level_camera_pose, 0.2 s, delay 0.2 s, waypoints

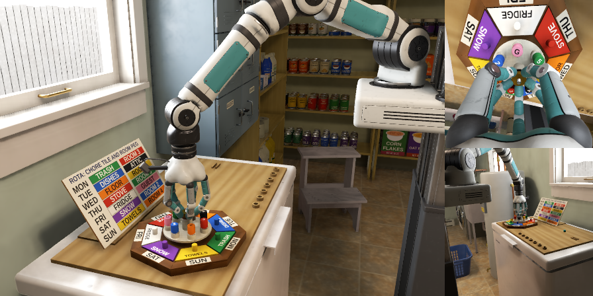R -95 469 887, 0 100 0, 80 0 60, 23, tips 0 -20 146, 18 -5 146, 10 15 146, -11 16 146, -18 -6 146. Base. Camera 568, 0 32 95, 100 1 0
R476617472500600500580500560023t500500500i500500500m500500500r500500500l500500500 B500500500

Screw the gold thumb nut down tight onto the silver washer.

R476618472500600500585500553008t500507496i490505495m494490494r506491495l512503494
